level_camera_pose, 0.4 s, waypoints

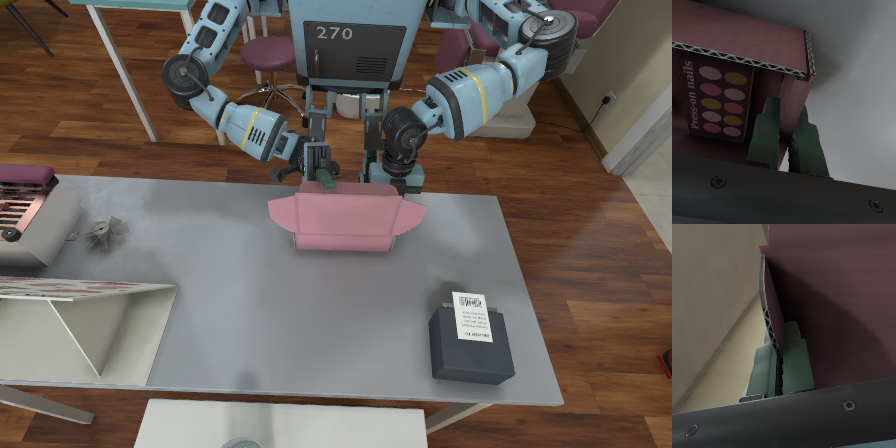R 6 491 452, 26 -40 -88, 0 91 -42, 2. L 149 632 509, -1 98 -20, 100 0 -1, 9. Base. Camera 693, 3 80 60, 100 -4 0
R502623363526460412500591458002 L537658377499598480600500499009 B500500500

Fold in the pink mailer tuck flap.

R501622363524480405499598479000 L537658377499598479600501499000
